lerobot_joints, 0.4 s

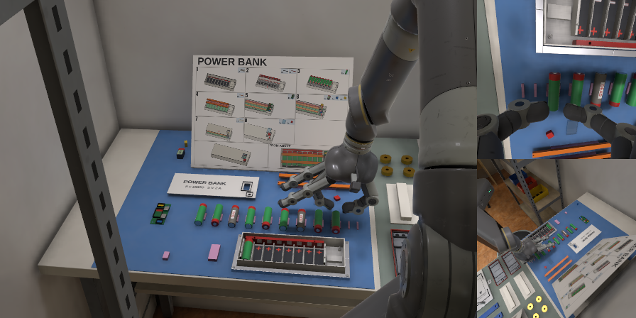R joints 47 43 12 109 -3 32 -95, 502 -279 43, 13 12 -98, 70 69 18, 17, tips 0 -22 158, 30 124 157, 0 19 160, -30 125 157. Torso joints 819. Base. Camera -150 449 860, 67 -47 -57, -60 -79 -5
{"j1.pos": 47.1, "j2.pos": 43.1, "j3.pos": 11.6, "j4.pos": 109.0, "j5.pos": -3.3, "j6.pos": 31.6, "j7.pos": -95.3, "grip.pos": 11, "thumb_x.pos": 0.0, "thumb_y.pos": -21.6, "thumb_z.pos": 158.2, "index_x.pos": 30.3, "index_y.pos": 124.5, "index_z.pos": 157.3, "middle_x.pos": 0.0, "middle_y.pos": 19.0, "middle_z.pos": 160.1, "ring_x.pos": -30.3, "ring_y.pos": 124.5, "ring_z.pos": 157.0, "t1.pos": 818.8, "forward.pos": 0.0, "left.pos": 0.0, "turn_left.pos": 0.0}

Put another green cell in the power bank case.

{"j1.pos": 46.8, "j2.pos": 43.0, "j3.pos": 11.5, "j4.pos": 109.0, "j5.pos": -3.2, "j6.pos": 31.4, "j7.pos": -95.0, "grip.pos": 11, "thumb_x.pos": 0.0, "thumb_y.pos": -21.9, "thumb_z.pos": 158.2, "index_x.pos": 30.3, "index_y.pos": 123.9, "index_z.pos": 157.8, "middle_x.pos": 0.0, "middle_y.pos": 18.4, "middle_z.pos": 160.0, "ring_x.pos": -30.3, "ring_y.pos": 124.3, "ring_z.pos": 157.3, "t1.pos": 818.8, "forward.pos": -0.1, "left.pos": 0.0, "turn_left.pos": 0.0}
